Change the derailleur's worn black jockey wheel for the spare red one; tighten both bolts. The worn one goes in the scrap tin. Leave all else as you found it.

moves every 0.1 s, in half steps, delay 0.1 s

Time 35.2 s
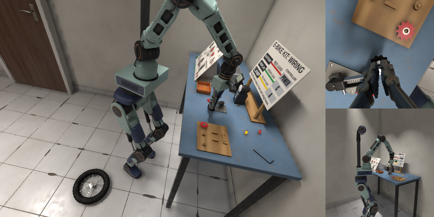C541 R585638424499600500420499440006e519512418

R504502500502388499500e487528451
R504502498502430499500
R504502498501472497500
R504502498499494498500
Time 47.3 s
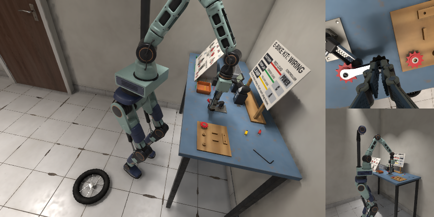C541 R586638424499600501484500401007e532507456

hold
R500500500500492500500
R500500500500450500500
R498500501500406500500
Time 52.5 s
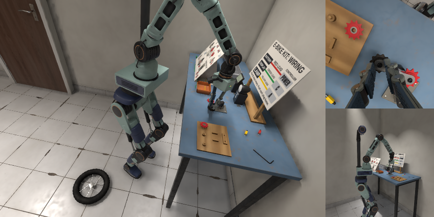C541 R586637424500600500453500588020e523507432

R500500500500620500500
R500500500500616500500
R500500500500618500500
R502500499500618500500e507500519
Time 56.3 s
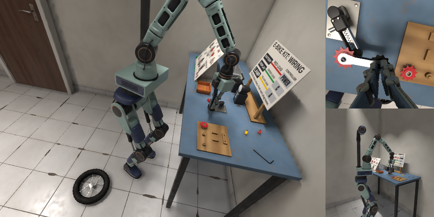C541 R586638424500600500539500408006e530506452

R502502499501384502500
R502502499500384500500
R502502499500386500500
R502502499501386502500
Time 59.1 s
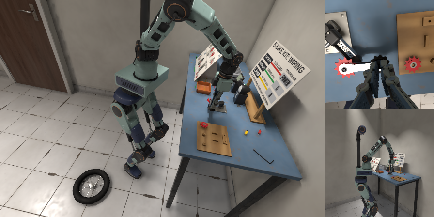C541 R585637424499600500503500400006e515519405

hold
hold
R502494499
R502486499
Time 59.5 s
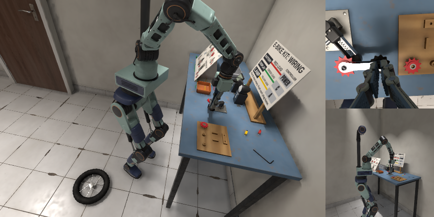C541 R585637424499600500505500400006e515519405

R502478499
R501478497500504500500
R504484491500514500500
R507490483500526500500
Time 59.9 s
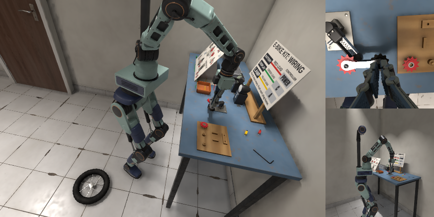C541 R586633424499600500504500400006e514518406

R510496475500542500500
R513500469500556500500
R519502457499572498500
R522504449499584498500
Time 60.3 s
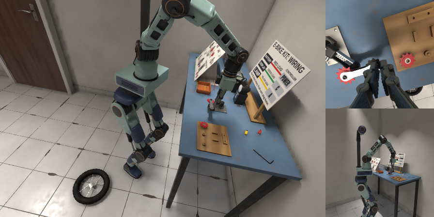C541 R588632419499600501474500403006e514517407

R523508444498592496500
R526514440500598496500
R526524440500598491500
R526534440501590488500
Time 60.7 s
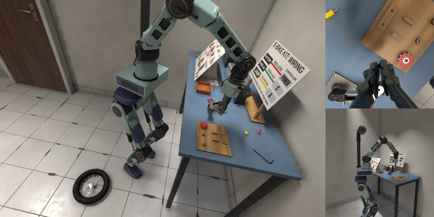C541 R593634407501600501418501443006e518518409

R522542446502578486500
R520546454501564484500
R514540466501550484500
R511530477501534488500
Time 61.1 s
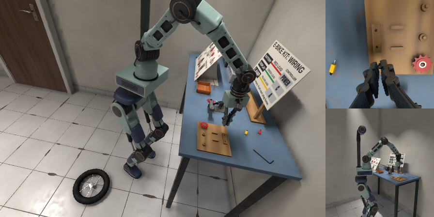C541 R598643395510599499400510500006e522521408

R504516487501518493500
hold
R500500500
hold
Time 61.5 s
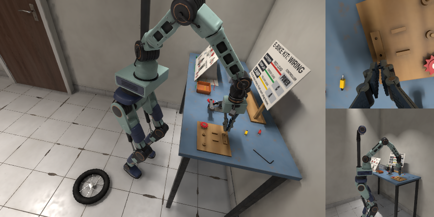C541 R600647391515599498403516516006e523522407

hold
hold
R496506488
R493514477501500502500
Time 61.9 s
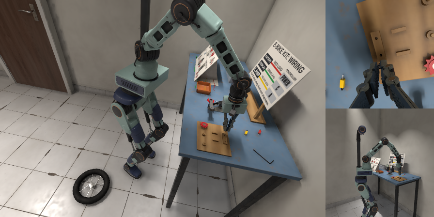C541 R600647392515599498402516516006e523522407

R493516481
R496512493
R500510500
R501508502
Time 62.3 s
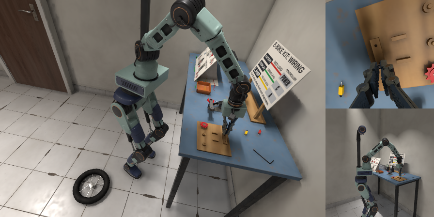C541 R599650388515599498402515516006e523524404

R500508500
R500508500
R498508501
R496508500
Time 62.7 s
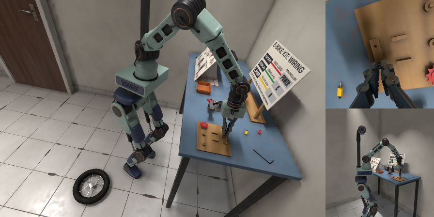C541 R599651388515599498402515516006e524524404

R494508501
R492508502500500504500
R497510499502500513500
R504504498504500521500
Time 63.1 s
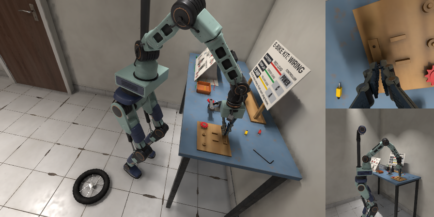C541 R598652388515599498402515516006e524524404

R506506499502500521500
R506506499502500517500
R504506500
R504506498
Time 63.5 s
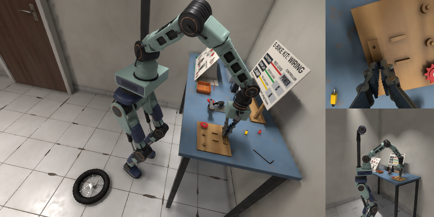C541 R599653388500600500401500516006e531530404

R502506499
R502506499500500500500
hold
hold
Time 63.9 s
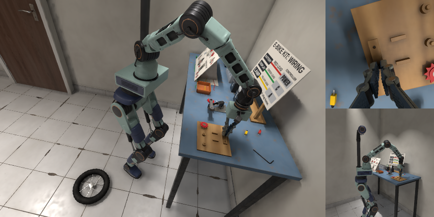C541 R600653388499600500401499516006e532531403

R502506499500500500522
hold
hold
R501502502499500498500
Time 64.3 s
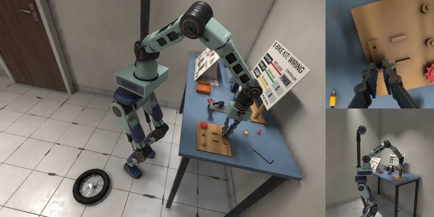C541 R600654388498600500401498516019e532531403

hold
R502498499
R502486499
R499466503
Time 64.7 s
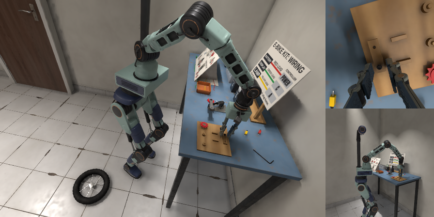C541 R600654388499600500401499516028e532531403

R497452513
R493448526
R487448545
R482444563
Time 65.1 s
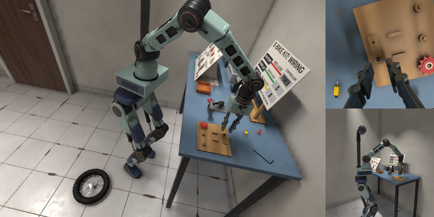C541 R599645391499600500401499516028e529525407

R478446578
R476452590
R473466598
R472484601
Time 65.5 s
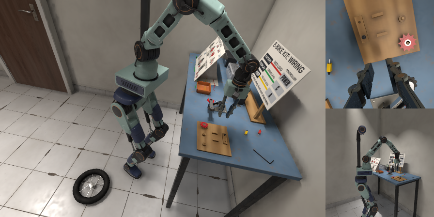C541 R594633407500600499401500516028e523514417

R473498594e487476536
R478504580
R481508561503500501500
R488516544
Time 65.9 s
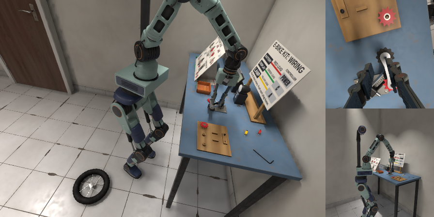C541 R589632427499600499401499516028e520508427

R494516523
R497510508
hold
hold
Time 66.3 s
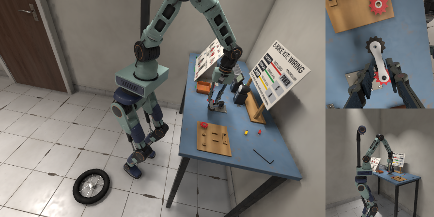C541 R587634433499600500401499516028e521507428

hold
R501510497
R501520497499500498500
R499524498
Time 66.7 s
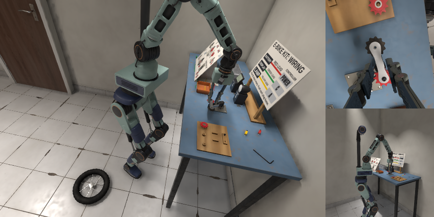C541 R587636433499600500401499516029e521508428

R500520500
R500516500
R500510500
hold
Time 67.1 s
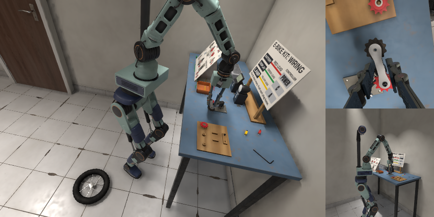C541 R587640433500600500401500516028e524509427

hold
hold
R500500500500500500483
hold
hold
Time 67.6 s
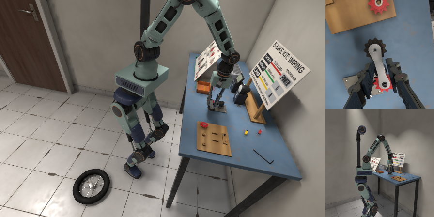C541 R587640433500600500401500516027e524509427

hold
hold
hold
R500498500498500501496
R501498502496500500500
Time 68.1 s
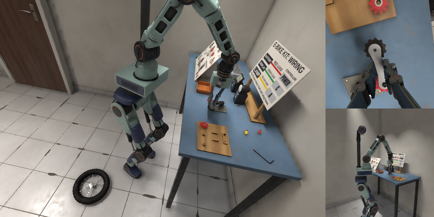C541 R587640433500600500401500516015e524509427

R501496502492500502500
R501496502489500501500
R501498502494506501500
R496498502498514501500
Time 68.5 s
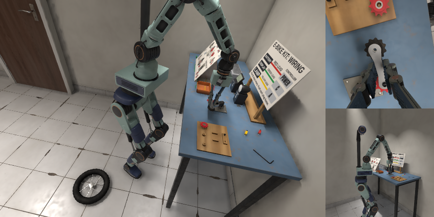C541 R587639433499600494401500516015e525509430

R492500502500528500500
R488500504500540500500
R486500507500550500500
R485500510500560500500
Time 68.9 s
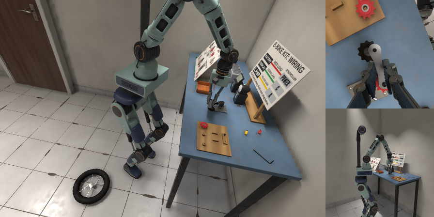C541 R585639434497600494408500539015e525508432

R486500512500564500500
R487500513504564498500
R488502513504560496500
R489502514507556492500
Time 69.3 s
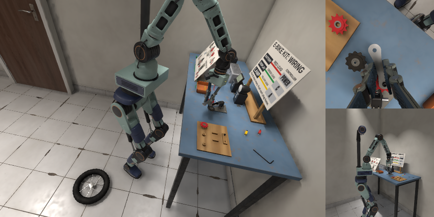C541 R581640436496600497436500577015e524506436

R493504513507546487500
R495504507508534485500
R497504504505520488500
hold
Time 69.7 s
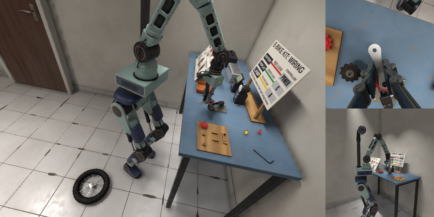C541 R579641439505600502463500593015e520504439

hold
R502500499502500499539
hold
R500500500500500500500
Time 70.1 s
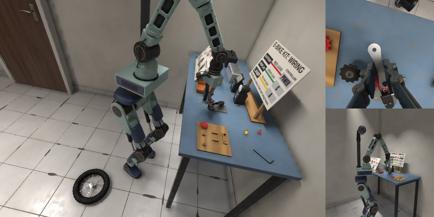C541 R580641438507600503465500594022e519503438

R498500501
hold
hold
R500496500
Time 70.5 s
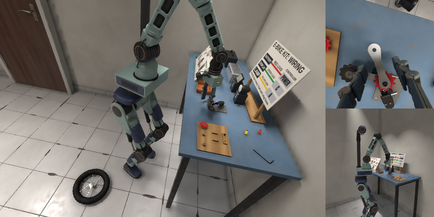C541 R579641439506600503465500594054e519503439

R500478500502506499500
R500460496504516498500
R497462490509532496500
R497478486514552493500
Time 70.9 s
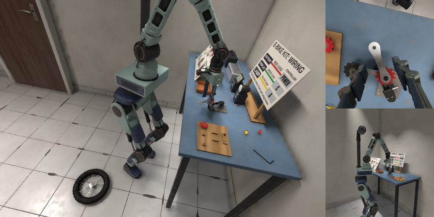C541 R579635438508600504473498596054e515501440

R497492481520570495500
R497498477526582494500
R497500472531588496500
R497500472535590498500
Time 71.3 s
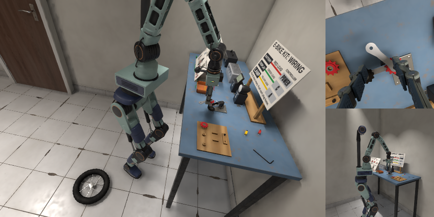C541 R579633434518598513527482595054e510500440

R497500472537592502500
R496500473539590503500
R495500476543588505500
R496500473547588508500
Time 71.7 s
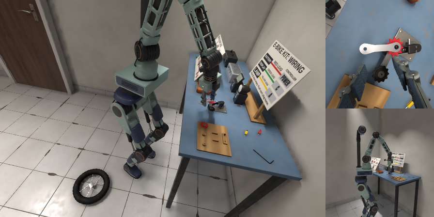C541 R578633428530592525580462547054e507500435

R497498472548586512500e492512462
R496498473552584514500
R496500475553578516500
R497502477553574516500
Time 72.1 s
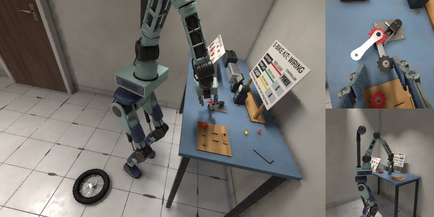C541 R577632422541584536591467474054e506503428

R502504481548564516500
R504508487541552515500
R510516497530536512500
R513520504520524508500
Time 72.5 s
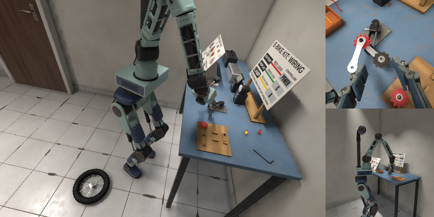C541 R578634418549576543571494430054e507507420

R510514506509512504500
hold
hold
hold
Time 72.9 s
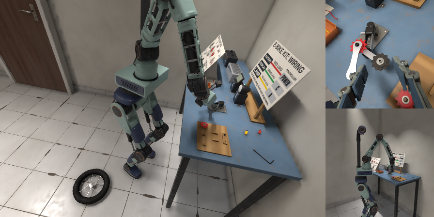C541 R580636419551574544565501424054e509509416

R510506506500500500509
R518514513
R521518514
R515518513497500499500
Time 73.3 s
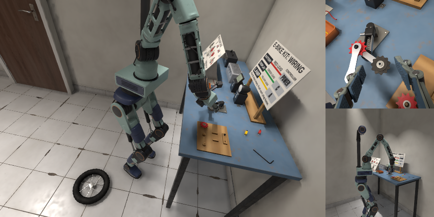C541 R582638421550574544565501424063e510510415

R513516512
R509514509
R506508504
hold
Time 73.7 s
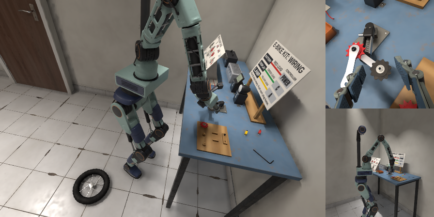C541 R585641423551575543565500424063e512512413

hold
hold
R500500500500500500475
hold
hold
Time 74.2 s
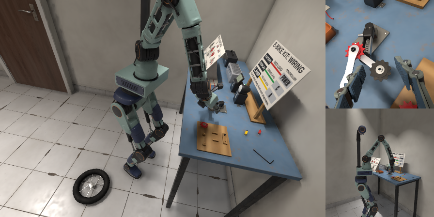C541 R585641423551575543565500424060e512512413

hold
hold
hold
R500494500500500500493
R500484500500500500504
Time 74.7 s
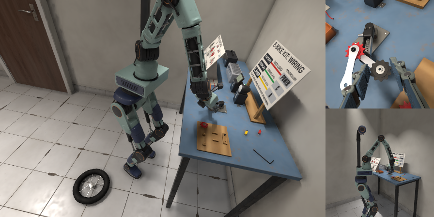C541 R585641423551575543565500424044e512512413

R500474500
R500470500500498500500
R501474506500496500500
R502476513496492500500
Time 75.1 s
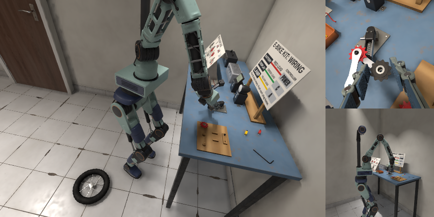C541 R585637423550575543565500424044e511509417

R502480526490484503500
R504490543484474504500
R509496558479464504500
R509500576476452505500
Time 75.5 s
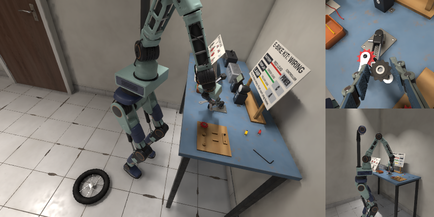C541 R585633429544579543574495433044e511506424

R511500589474442506500
R512500599475434508500
R512500604478430509500
R511502606483428511500
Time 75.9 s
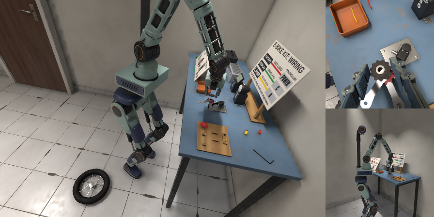C541 R588633448522588542595490471044e518504434

R511504606492426511500
R512510604496426511500
R512518604501426511500
R510526605506428513500e594562514
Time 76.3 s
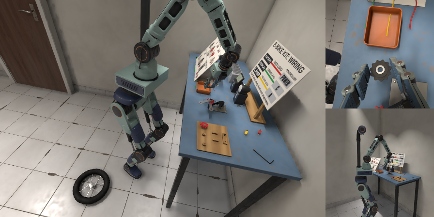C541 R590634471492592538596498528044e532509441

R509530594511436513500
R509532581514446511500
R505528564513458507500
R504522549512468505500
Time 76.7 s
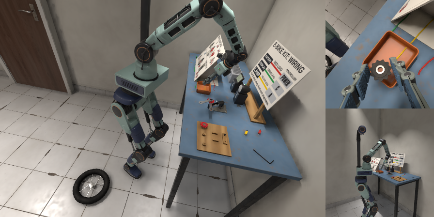C541 R592640491465588533571502570044e552523445

R502514530508480503500
R502506513
hold
R500498500500500500500
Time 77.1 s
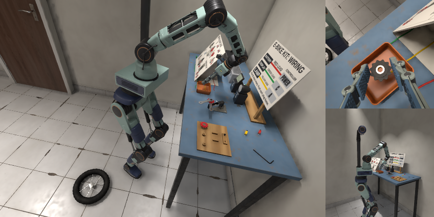C541 R593643498457585531559500581044e559531448

hold
hold
R497518499498498501500
R494536496
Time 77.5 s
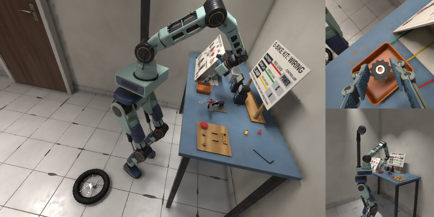C541 R593643498457585531559500581044e559531448

R496546497499498503500
R498548496
R500542500
R498530501
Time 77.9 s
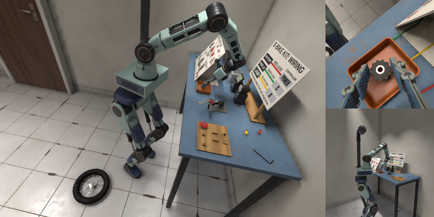C541 R592652498455584530557501582044e563536448

R500514500
R500504500
hold
hold
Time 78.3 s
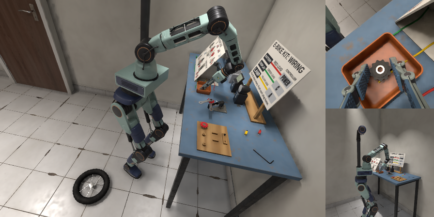C541 R592656498456584530557501582044e564538448

R500498500500500500515
R500500500500500500510
R500500500
hold
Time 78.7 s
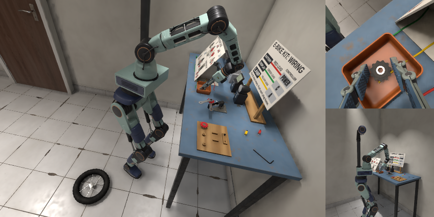C541 R592656498456585530557501582051e564538448

R500496500
R504474498
R506450495
R507438492
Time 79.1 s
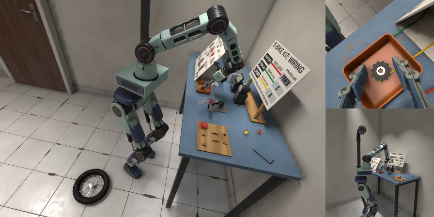C541 R592654498456585530557501582054e563537448

R504436489499502498500
R496444475496510497500
R487456455494520496500
R473470433493532495500
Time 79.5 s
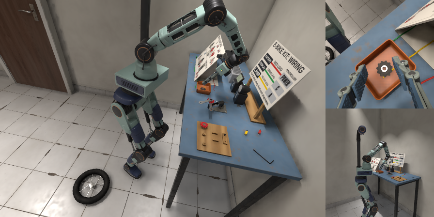C541 R592640495458586530560501580054e556528447

R464478415491540491500
R457482405491546491500e411436464
R455482402493550490500
R456484399496550491500
